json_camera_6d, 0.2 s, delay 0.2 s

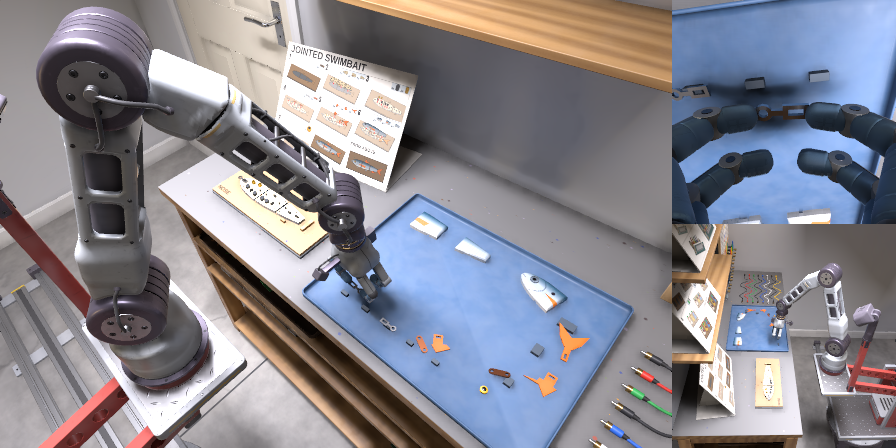R 55 120 919, 19 61 77, -64 -52 57, 31, tips 18 -25 131, 18 22 131, -18 17 129, -18 -16 129. Base. Camera 806, -9 -69 -72
{"arm": {"position": [0.055, 0.120, 0.919], "rotation": [-0.744, 0.603, -0.289, -0.639, -0.516, 0.570], "gripper": 0.031, "thumb": [0.018, -0.025, 0.131], "index": [0.018, 0.022, 0.131], "middle": [-0.018, 0.017, 0.129], "ring": [-0.018, -0.016, 0.129]}, "base": [0.000, 0.000, 0.000]}

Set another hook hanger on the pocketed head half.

{"arm": {"position": [-0.020, 0.056, 0.978], "rotation": [-0.929, 0.367, -0.044, -0.298, -0.674, 0.676], "gripper": 0.016, "thumb": [0.018, -0.022, 0.130], "index": [0.018, 0.018, 0.129], "middle": [-0.018, 0.017, 0.129], "ring": [-0.018, -0.016, 0.128]}, "base": [0.000, 0.000, 0.000]}
